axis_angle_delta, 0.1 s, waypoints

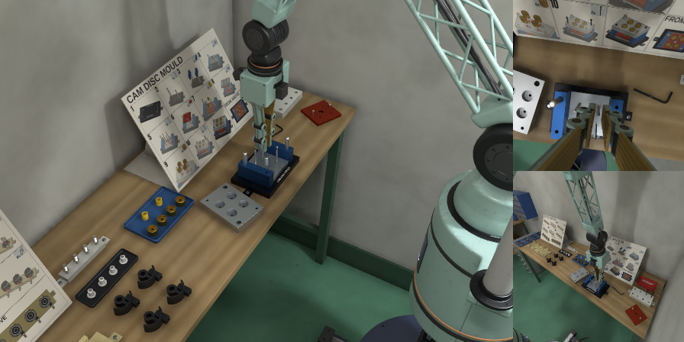R 646 -93 91, 0 0 -100, 0 -100 0, 14. Camera 54 994 1122, 36 -64 -68, -87 -50 1

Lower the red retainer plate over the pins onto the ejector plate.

position: 0.0 0.0 0.8; rotation: 0.57 -0.81 0.13 0.5
